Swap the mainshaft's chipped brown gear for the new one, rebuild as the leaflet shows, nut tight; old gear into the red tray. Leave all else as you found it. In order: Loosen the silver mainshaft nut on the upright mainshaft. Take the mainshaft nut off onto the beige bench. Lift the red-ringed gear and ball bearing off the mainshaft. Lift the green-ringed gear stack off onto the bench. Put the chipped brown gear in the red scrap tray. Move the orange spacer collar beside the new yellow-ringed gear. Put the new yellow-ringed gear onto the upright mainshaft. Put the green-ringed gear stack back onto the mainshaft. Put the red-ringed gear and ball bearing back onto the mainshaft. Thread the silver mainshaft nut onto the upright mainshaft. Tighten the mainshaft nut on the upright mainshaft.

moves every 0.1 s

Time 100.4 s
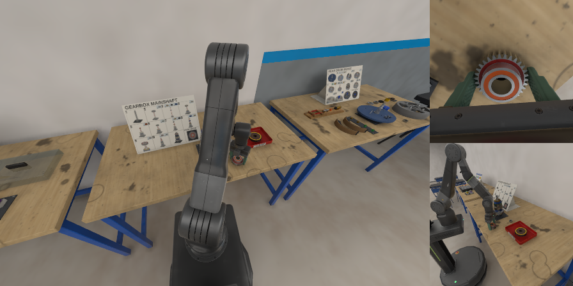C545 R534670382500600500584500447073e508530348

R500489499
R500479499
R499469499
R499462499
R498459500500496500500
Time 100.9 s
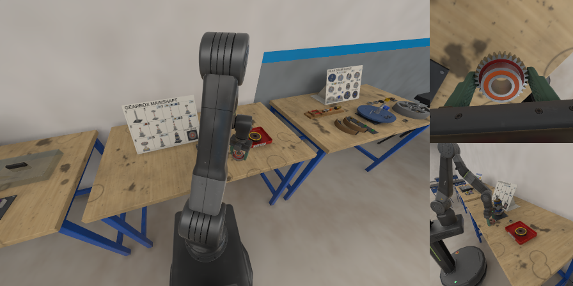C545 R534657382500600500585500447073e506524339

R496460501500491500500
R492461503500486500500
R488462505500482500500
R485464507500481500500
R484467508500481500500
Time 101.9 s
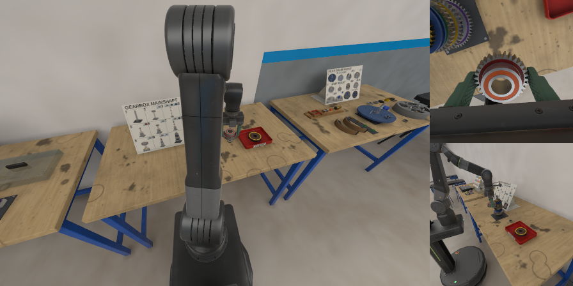C545 R519624390500600500600500509073e495514318

R479476510500481500500
R478478511500481500500
R477479511500482500500
R477481511500482500500
R476482512500481500500
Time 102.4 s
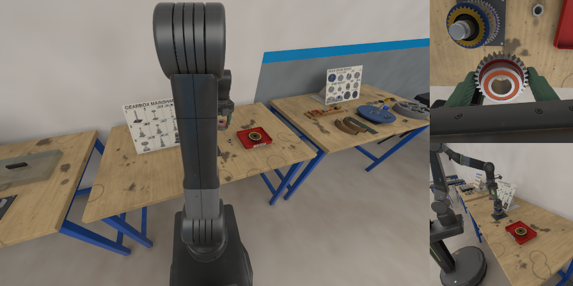C545 R507615397501600500590499543073e491513316

R475484513500481500500
R474487513500481501500
R473491513500482501500
R473495513500483500500
R477498511501486500500
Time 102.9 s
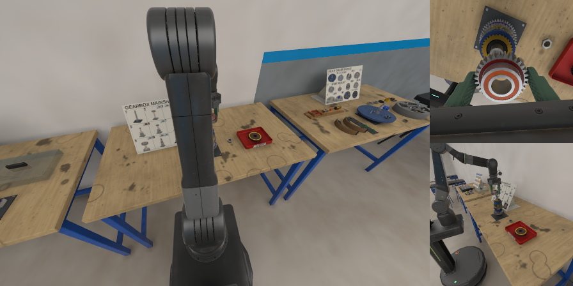C545 R493611405501600500571500570073e487514320

R484500507501491500500
R492500503500496500500
hold
hold
hold
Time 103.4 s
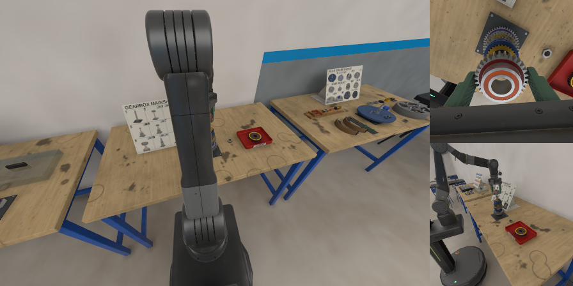C545 R490612406501600500567500574073e486515322

hold
hold
R501497498
hold
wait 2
R500501500
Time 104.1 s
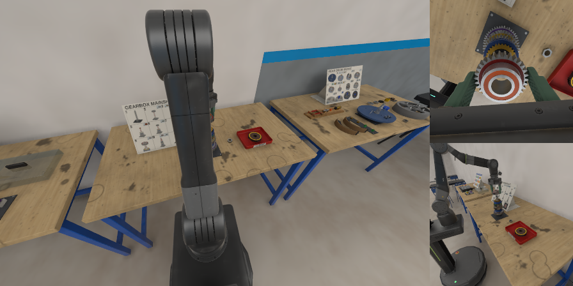C545 R490612406501600500567500574073e486515322

R500505500
R500509499
R500511499
R500512498
R500513499
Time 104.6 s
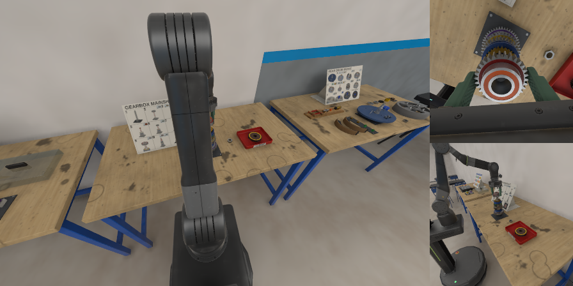C545 R490618406501600500567500574073e486516324

R500513499
R500512499
R500512499
R500511499
R500507499
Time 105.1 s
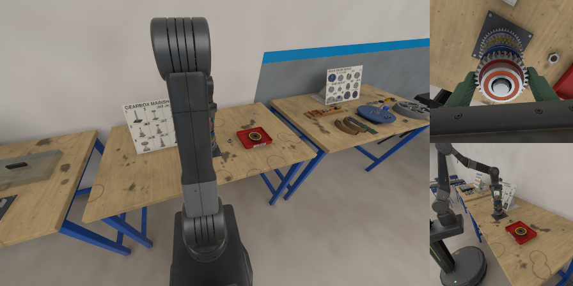C545 R490626406501600500567500574073e485517328

R500506499501500500521
hold
hold
hold
hold
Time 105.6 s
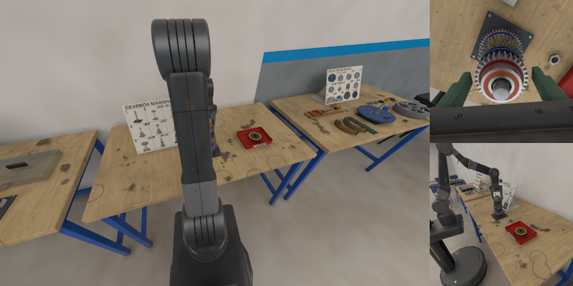C545 R490627406501600500567499574094e485518329

hold
hold
hold
R500489499
R501480499
R501479498500498500500
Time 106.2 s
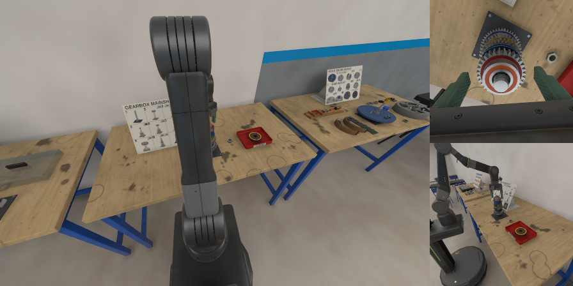C545 R490622406501600501567499574094e485517327

R503484497500496500500
R512491494500492500500
R523497489500488500486
R533504488500484500500
R538511491500482500472
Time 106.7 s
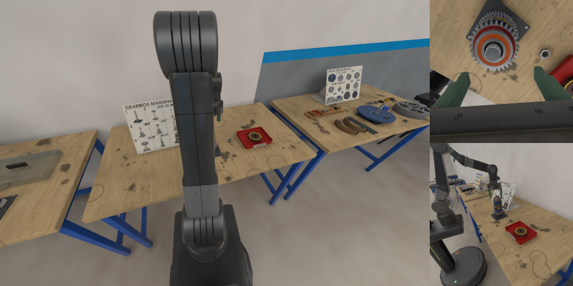C545 R501621403500600501550499587094e489515323

R538520500500482500500
R536527509500482500463
R531533520500483500500
R526535527500484499493
R522537531500486499500
